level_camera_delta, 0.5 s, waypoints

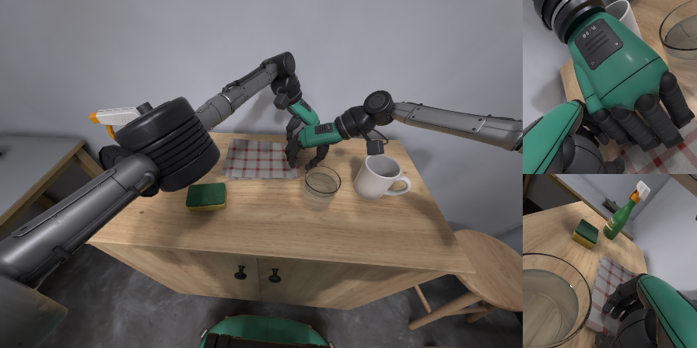R 104 395 372, -19 98 2, -97 -19 14, 26, tips 15 26 124, 21 67 125, 4 67 125, -12 68 121, -28 69 110. L 105 393 461, -16 99 2, -98 -16 11, 26, tips 15 -26 125, 21 -67 126, 4 -67 125, -13 -68 121, -27 -70 110. Base. Head 5 40. Camera 497, -1 76 65, 100 1 0

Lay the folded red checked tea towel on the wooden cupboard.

R535389479500500501501t500500500i500500500m500500500r500499500l500500500 L472387481499500494501t500500500i500500500m500500500r500500500l500500500 B500500500 E499500
